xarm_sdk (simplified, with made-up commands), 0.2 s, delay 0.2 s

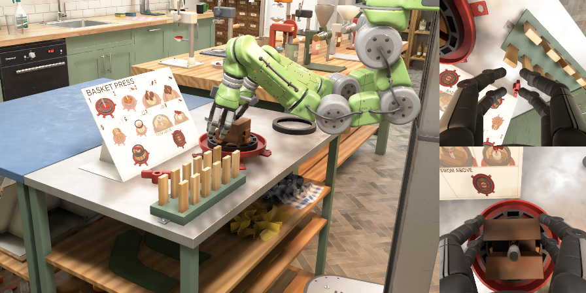R 541 15 131, 53 -14 -84, -26 -97 0, 84, tips 18 -51 147, 18 48 147, -18 49 147, -18 -52 147. L 502 248 158, 27 3 -96, -36 93 -7, 20, tips 18 18 146, 18 -18 146, -18 -18 147, -18 18 146. Base. Camera 87 1549 630, 28 -89 -36, -95 -30 2
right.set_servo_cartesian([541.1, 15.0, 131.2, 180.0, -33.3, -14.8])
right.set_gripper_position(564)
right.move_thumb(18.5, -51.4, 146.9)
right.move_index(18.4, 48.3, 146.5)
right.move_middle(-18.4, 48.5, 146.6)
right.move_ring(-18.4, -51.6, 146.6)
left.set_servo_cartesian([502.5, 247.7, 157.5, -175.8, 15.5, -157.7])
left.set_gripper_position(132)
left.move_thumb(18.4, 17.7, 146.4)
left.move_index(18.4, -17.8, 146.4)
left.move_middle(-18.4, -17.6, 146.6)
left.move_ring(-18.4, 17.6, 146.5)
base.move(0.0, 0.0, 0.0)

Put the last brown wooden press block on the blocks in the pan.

right.set_servo_cartesian([535.1, 14.5, 120.5, 179.9, -33.3, -14.8])
right.set_gripper_position(463)
right.move_thumb(18.5, -33.4, 146.4)
right.move_index(18.4, 20.6, 143.4)
right.move_middle(-18.4, 21.7, 143.5)
right.move_ring(-18.4, -23.3, 144.6)
left.set_servo_cartesian([502.5, 247.8, 157.4, -175.8, 15.5, -157.7])
left.set_gripper_position(134)
left.move_thumb(18.4, 17.9, 146.7)
left.move_index(18.4, -17.9, 146.2)
left.move_middle(-18.4, -17.8, 146.4)
left.move_ring(-18.4, 18.2, 146.3)
base.move(-0.1, -0.2, 0.0)
